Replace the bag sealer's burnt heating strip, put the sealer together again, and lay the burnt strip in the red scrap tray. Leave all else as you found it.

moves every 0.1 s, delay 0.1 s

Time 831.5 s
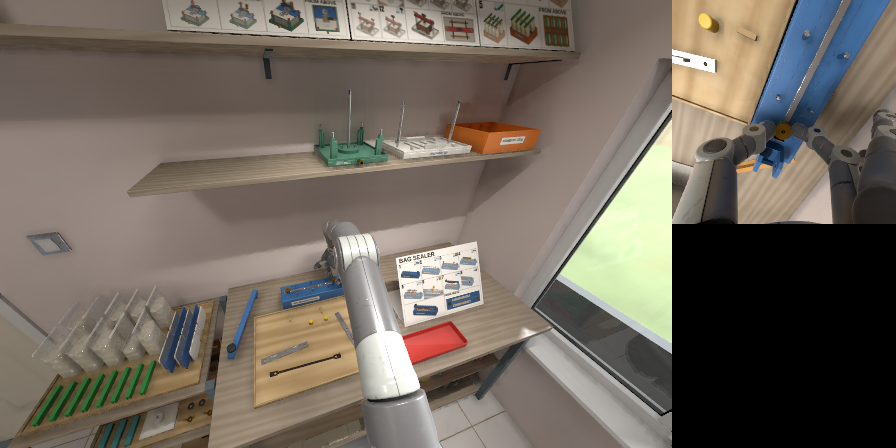C532 R497699444500600500447500585019t500477675i530615665m500519676r470614665e512589355

R500499499500552500500i500492505m500476490r500492505
R500500499500552500500t500516494i500492505r500492505
R500499500500542500500t500509497i500498501m500486495r500498502
R500499500500520500500t500501500i500505497m500498500r500504497
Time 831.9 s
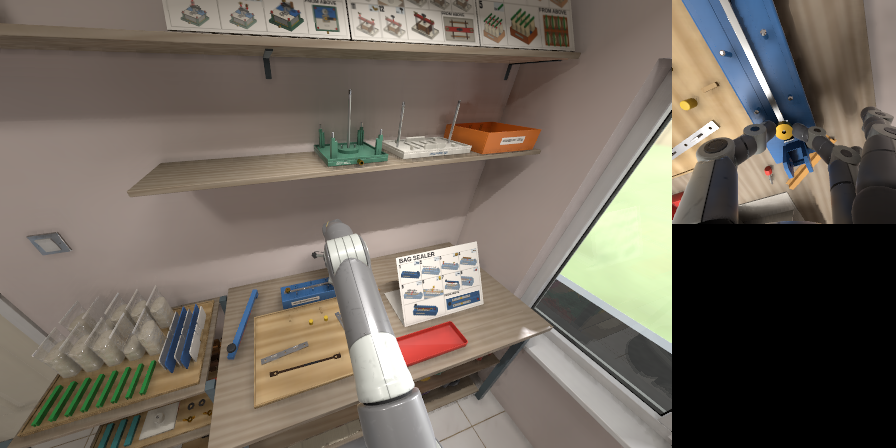C532 R497699444500600500523500597018t500478675i530606671m500520677r470606671e506589354

R500500500500494500500t500498500i500506496m500501500
R500500500500468500500r500504497e504500501
R500500500500452500500m500499499
R500500500500449500500
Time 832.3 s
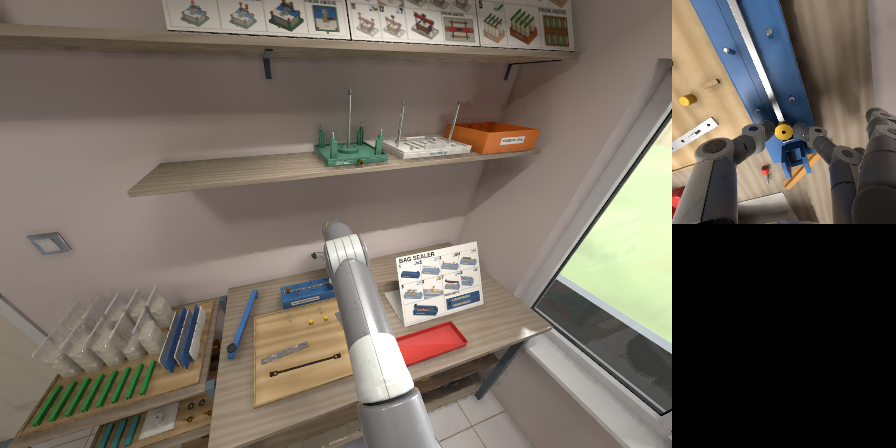C532 R497699445500600500501500600022t500476675i530611668m500521677r470610668e506589354

R501500500500449500500
R501500500500449500500
R500500500500456500500t500502500i500512490m500496499r500513491
R500500500500476500500t500509497i500507495m500486495r500507495
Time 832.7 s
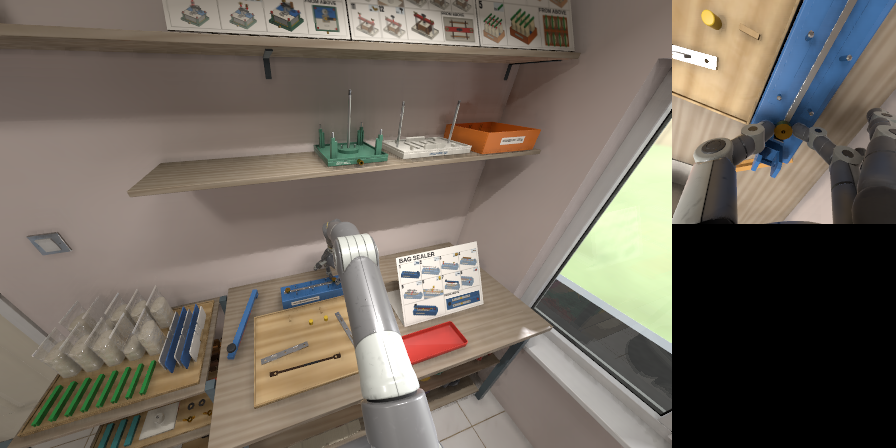C532 R497699445500600500430500571022t500475675i530612667m500521677r470612667e511589355

R500500499500501500500t500516494i500497502m500476490r500497502
R500500499500527500500t500517494m500476490r500493506
R500499500500546500500i500492506m500476490r500496503
R500499500500552500500i500492505r500499500
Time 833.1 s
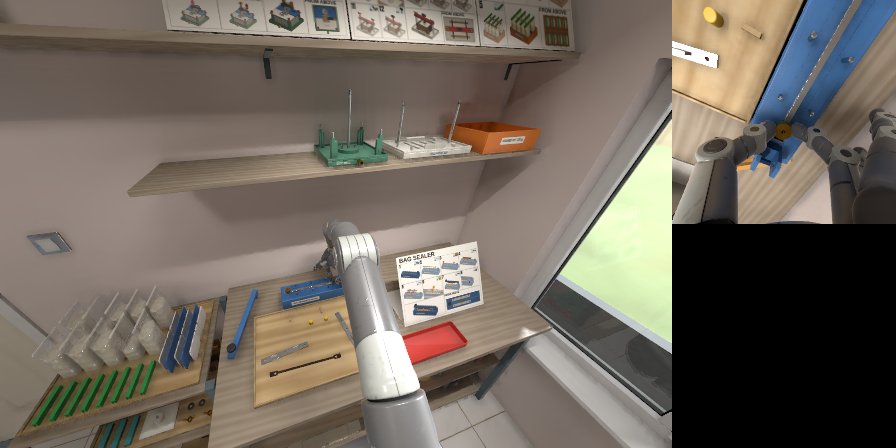C532 R497699444499600500441499581017t500478674i530612667m500518676r470610669e512589355

R500499499500552500500i500492505r500499500
R500499499499552500500t500514495i500492505m500478491
R500499499499548500500t500510497i500496502m500484494r500503498
R500500500500527500500t500502499i500502499m500495498r500504498
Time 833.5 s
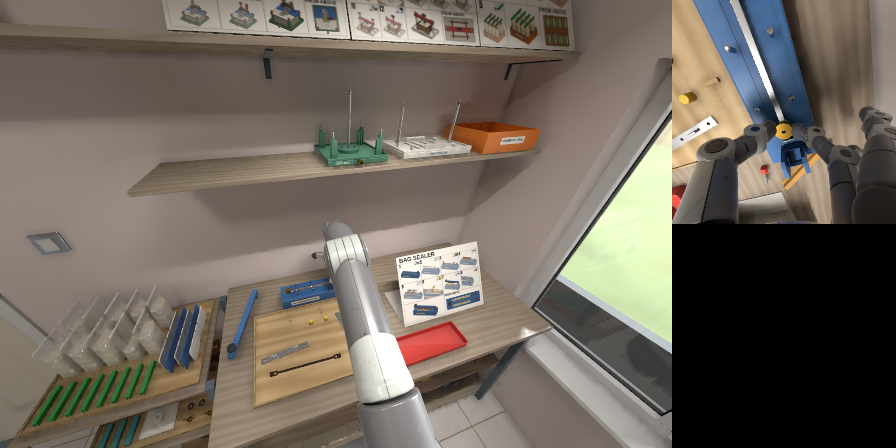C532 R497699444500600500518500598017t500478675i530604672m500519677r470603673e506590354

R499500499500502500500t500499500i500505497m500501500
R500500499500475500500t500499500
R500500500500456500500t500499500
R500500500500449500500
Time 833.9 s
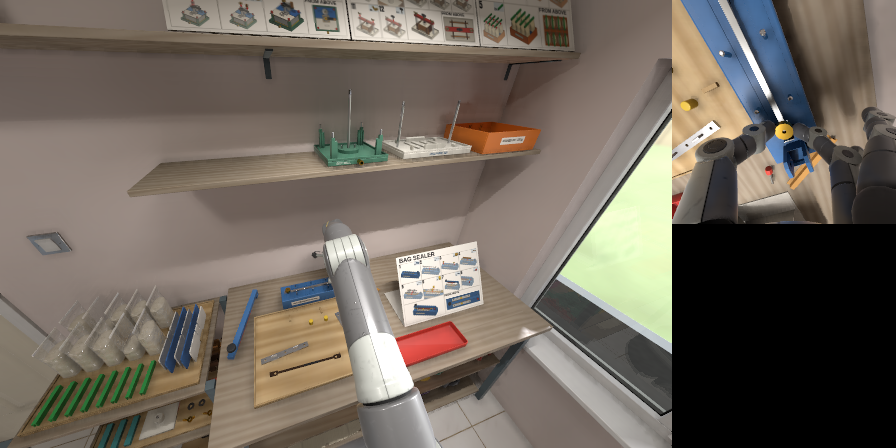C532 R497699444500600500507500600021t500477675i530607670m500521677r470607671e506590354

R500500500500448500500
R500500500500449500500m500498499
R501499500501452500500i500517487m500499500r500512491
R501499500501470500500t500507498i500512491m500489497r500514489
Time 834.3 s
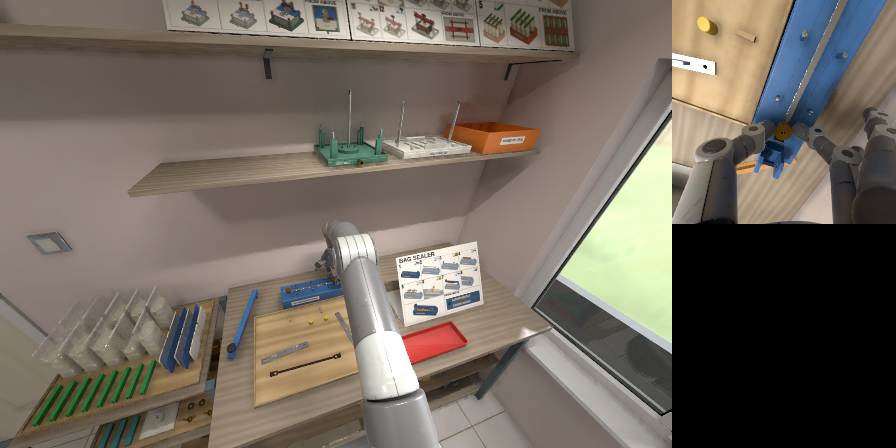C532 R497699444500600500433500574022t500476675i530608669m500521677r470608670e511589355

R500500500500493500500t500514495i500502498m500479492r500508494
R500500500499520500500t500517494i500492506m500474489r500496503
R500500500499542500500t500515494m500476489r500492506
R500500500500551500500t500515494i500492505m500477490r500492506
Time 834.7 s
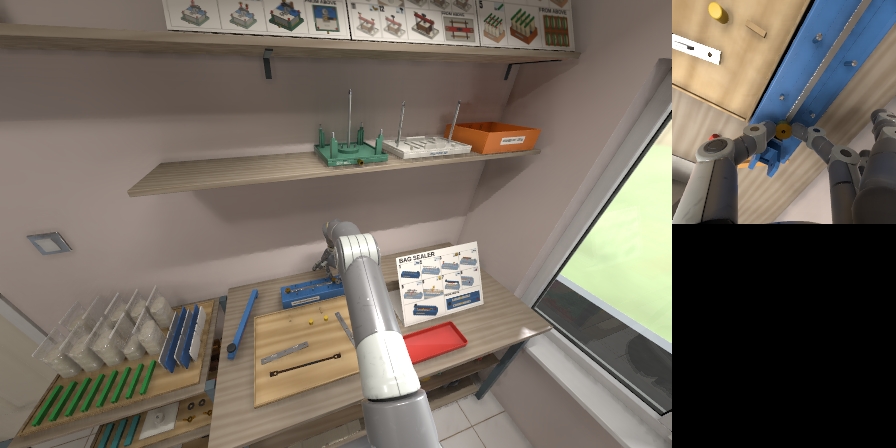C532 R497699444500600500437500578017t500478675i530613666m500519677r470616665e512589355

R500500499500551500500t500514495i500492505m500479491r500493505
R500500499500552500500t500513496i500492505m500480492r500494504
R500500499500551500500t500511497i500494504m500483494r500497502
R499500499500534500500t500505499i500500499m500493498r500501499
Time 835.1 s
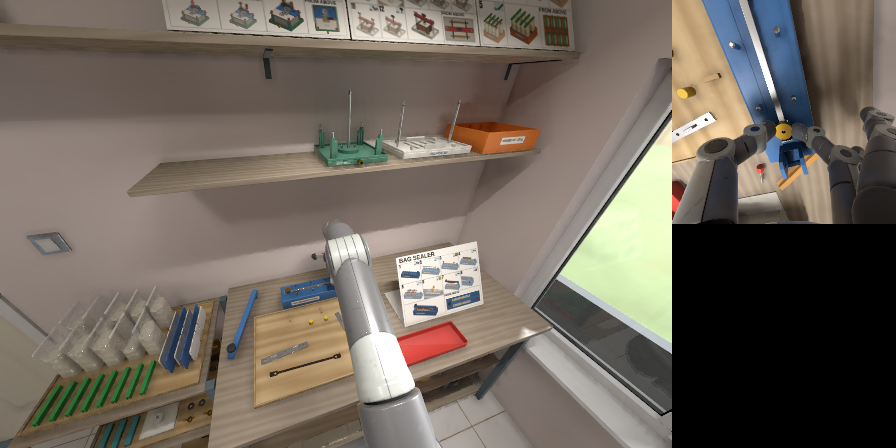C532 R497699444500600500513500599017t500478675i530604672m500519677r470607671e507589354

R500500500500511500500t500499500i500505497m500500499r500504498
R500500500500483500500t500498500m500501500
R500500500500461500500
R500500500500467500500
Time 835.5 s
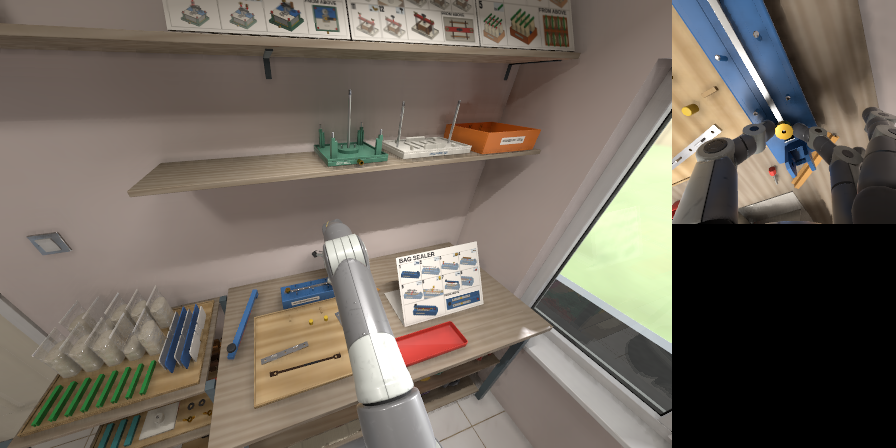C532 R497699444500600500513500599022t500476675i530608669m500522677r470610669e505589354

R501500500500487500500t500500499m500498499
hold
R500500500t500501499
R500500500500499500500m500498499
